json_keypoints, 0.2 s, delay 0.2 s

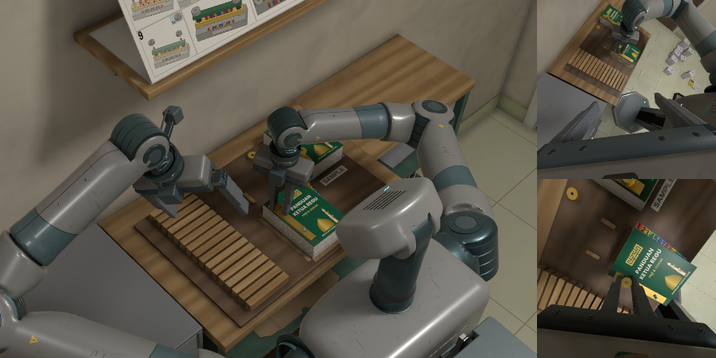R 537 -218 85, 0 0 -100, -90 -43 0, 22. L 416 86 418, -4 -45 -89, -74 -59 33, 128. Base. Camera -319 631 1512, 49 -46 -74, -65 -76 5
{"right": {"points": [537.2, -218.0, 204.8, 556.4, -209.2, 84.8, 518.0, -227.2, 84.8]}, "left": {"points": [420.4, 139.5, 525.6, 361.1, 42.2, 442.6, 470.5, 129.4, 394.2]}, "base": [0.0, 0.0, 0.000]}

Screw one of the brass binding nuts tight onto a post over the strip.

{"right": {"points": [536.6, -217.7, 206.0, 547.3, -219.0, 86.0, 527.4, -217.2, 85.9]}, "left": {"points": [420.4, 139.6, 525.7, 361.1, 42.3, 442.6, 470.4, 129.6, 394.2]}}
